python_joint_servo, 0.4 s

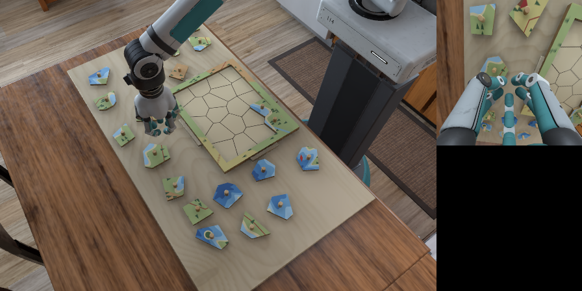R joints 8 55 69 0 56 -148, 723 -90 122, 0 -1 -100, -77 64 0, 24, tips 0 -20 147, 19 -7 147, 12 16 146, -12 16 147, -19 -6 146. Torso joints 844. Base. Camera 895 471 907, -29 -45 -85, -83 56 -1
arm.servo_j([0.141, 0.962, 1.209, -0.004, 0.969, -2.582])
arm.gripper.move(0.024)
arm.move_thumb(0.000, -0.020, 0.147)
arm.move_index(0.019, -0.007, 0.147)
arm.move_middle(0.012, 0.016, 0.146)
arm.move_ring(-0.012, 0.016, 0.147)
arm.move_little(-0.019, -0.006, 0.146)
torso.move(0.844)
base.move(0.000, 0.000, 0.000)

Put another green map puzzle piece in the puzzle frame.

arm.servo_j([0.144, 0.963, 1.208, -0.002, 0.970, -2.585])
arm.move_thumb(0.000, -0.020, 0.146)
arm.move_index(0.020, -0.007, 0.146)
arm.move_ring(-0.012, 0.017, 0.147)
arm.move_little(-0.019, -0.006, 0.147)
base.move(-0.002, -0.083, -0.003)
